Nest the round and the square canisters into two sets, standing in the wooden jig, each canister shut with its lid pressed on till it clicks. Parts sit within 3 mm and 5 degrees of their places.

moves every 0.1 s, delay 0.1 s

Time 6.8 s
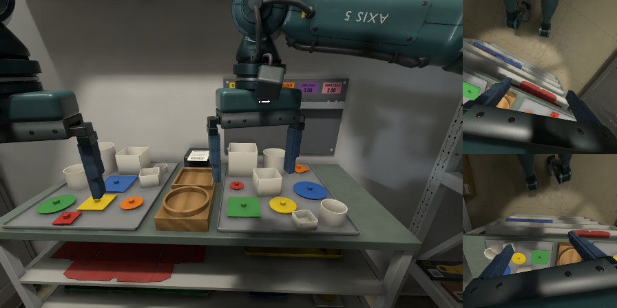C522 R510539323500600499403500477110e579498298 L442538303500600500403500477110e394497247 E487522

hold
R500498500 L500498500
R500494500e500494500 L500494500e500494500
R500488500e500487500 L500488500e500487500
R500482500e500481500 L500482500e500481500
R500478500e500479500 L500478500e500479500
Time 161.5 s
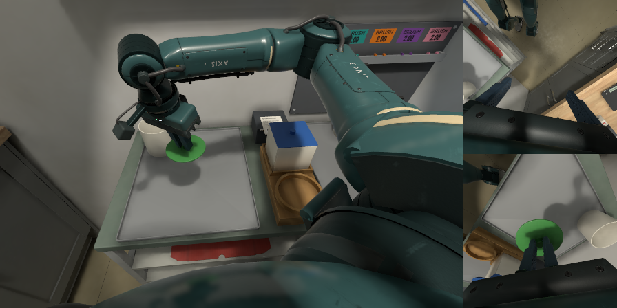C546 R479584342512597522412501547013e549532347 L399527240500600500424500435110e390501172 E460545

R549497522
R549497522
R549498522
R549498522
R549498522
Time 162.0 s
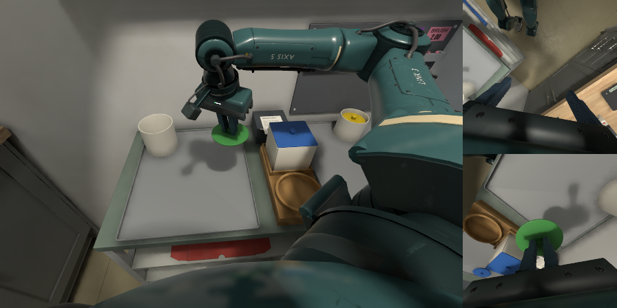C546 R506583354512597521412501547013e577535338 L399527240500600500424500435110e390501172 E460545

R549498522
R549498522
R549498522
R548498522
R548497522
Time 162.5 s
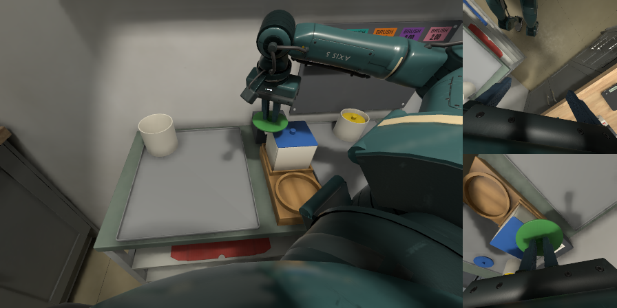C546 R533582366512597521412501547013e596538324 L399527240500600500424500435110e390501172 E460545

R549497522
R549498522
R549498522
R549498522
R549498522e509505487 Le500499500
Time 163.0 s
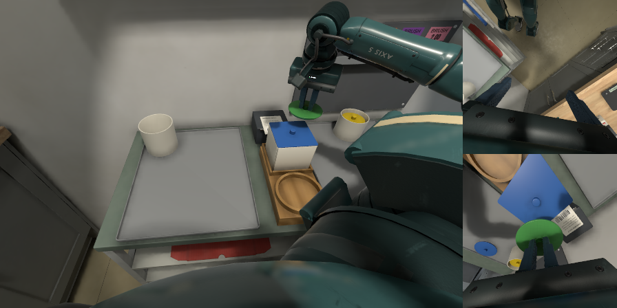C546 R560580377512597520412501547013e605540313 L399527240500600500424500435110e390501172 E460545

R548498523e506506490
R548498522
R549498522
R549497522
R548497522
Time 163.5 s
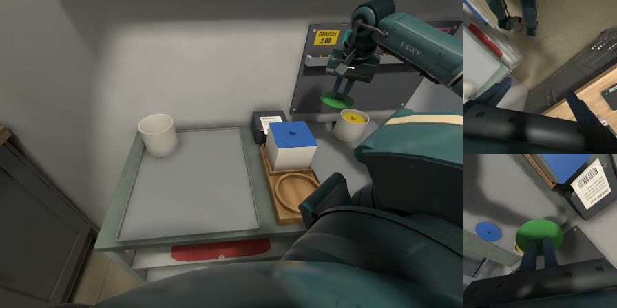C546 R586580389512597520412501547013e607541310 L399527240500600500424500435110e390501172 E460545

R548499522
R548501523
R546508522
R541519520
R533530516
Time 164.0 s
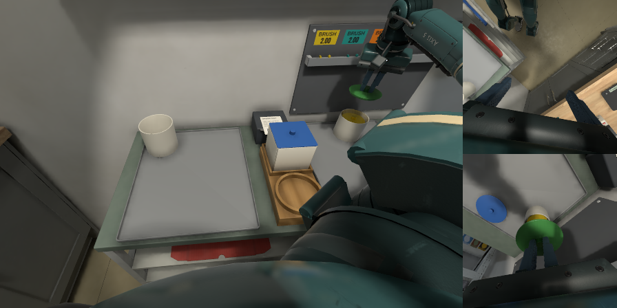C546 R612582400511597520412501547013e603539316 L399527240500600500424500435110e390501172 E460545

R521538511
R511536506
R503526503
R500514501
hold
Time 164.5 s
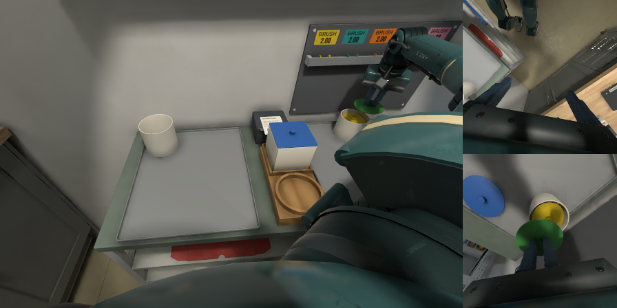C546 R621598404512597520412501547013e601540319 L399527240500600500424500435110e390501172 E460545

R499501500
hold
hold
R493502500
R485504499499500501500
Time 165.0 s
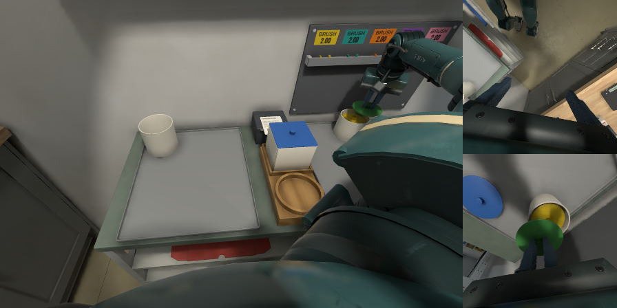C546 R619599404512597520412501547013e601540319 L399527240500600500424500435110e390501172 E460545

R482508499
R483511499499500501500
R490511499
R497509500
R500508500
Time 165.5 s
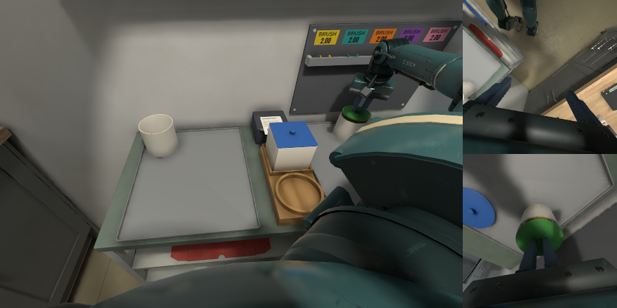C546 R613604404511598519412501547013e601540319 L399527240500600500424500435110e390501172 E460545

R500508500
R500509500
R500509500
R500510500
R500512500
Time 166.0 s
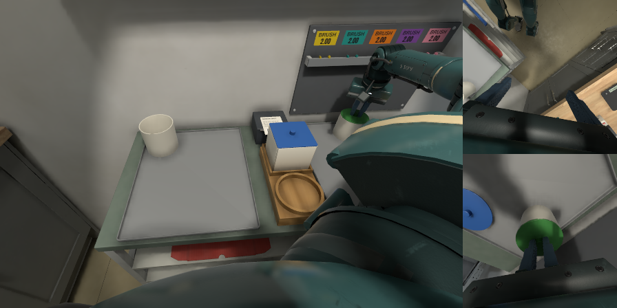C546 R613607404511597520412501547013e601540320 L399528241500600500424501435110e391501173 E460545

hold
hold
R500507500
R500501500
R500491500
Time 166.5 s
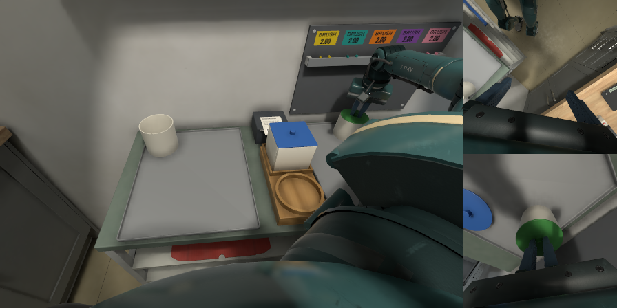C546 R613606404511597520412501547013e601540320 L399527240500600500424500435110e390501172 E460545

R500480500
R500471500
R500471500
R500481500
hold
